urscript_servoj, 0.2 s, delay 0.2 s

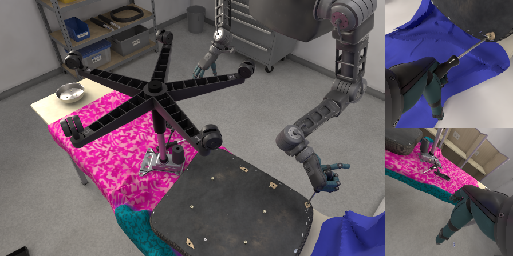R joints -66 56 -13 134 -37 -43 83, 162 -281 136, 0 0 -100, 100 0 0, 96, tips 15 -12 123, 21 106 124, 4 106 125, -13 107 122. L joints -23 10 7 111 -60 -90 -1, 247 530 226, -65 73 -23, -76 -61 22, 25, tips -23 5 113, 20 -36 71, 5 -34 71, -9 -28 65. Torso joints 537. Base. Camera 940 666 1023, -41 -57 -71, -81 59 0
servoj([-1.1481, 0.9849, -0.2315, 2.3347, -0.6483, -0.7419, 1.4527]) # right
rq_move(0) # right
set_thumb([0.015, -0.012, 0.123]) # right
set_index([0.021, 0.106, 0.124]) # right
set_middle([0.004, 0.106, 0.125]) # right
set_ring([-0.013, 0.107, 0.122]) # right
servoj([-0.3990, 0.1674, 0.1189, 1.9372, -1.0550, -1.5792, -0.0170]) # left
rq_move(189) # left
set_thumb([-0.023, 0.005, 0.113]) # left
set_index([0.020, -0.036, 0.071]) # left
set_middle([0.005, -0.034, 0.071]) # left
set_ring([-0.009, -0.028, 0.065]) # left
set_torso([0.537])
set_base([0.000, 0.000, 0.0000])

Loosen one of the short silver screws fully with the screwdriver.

servoj([-1.1483, 0.9860, -0.2305, 2.3349, -0.6468, -0.7415, 1.4529]) # right
servoj([-0.2455, 0.0905, 0.1709, 1.8225, -1.1273, -1.7800, 0.0016]) # left
rq_move(188) # left
set_thumb([-0.024, 0.006, 0.113]) # left
set_index([0.020, -0.036, 0.069]) # left
set_middle([0.005, -0.034, 0.070]) # left
set_ring([-0.009, -0.028, 0.062]) # left
